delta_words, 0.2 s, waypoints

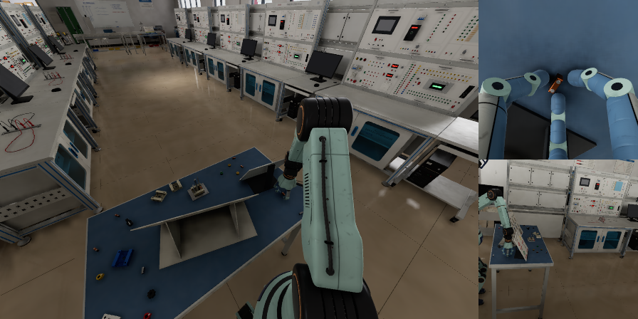R 243 733 521, 0 100 0, -85 0 -53, 25, tips 0 -21 147, 18 11 146, -18 10 146. Base. Camera 748, 0 68 74, 100 0 0

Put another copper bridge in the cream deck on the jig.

R down 1 close 8t500505500i496497500m504498500 B500500500
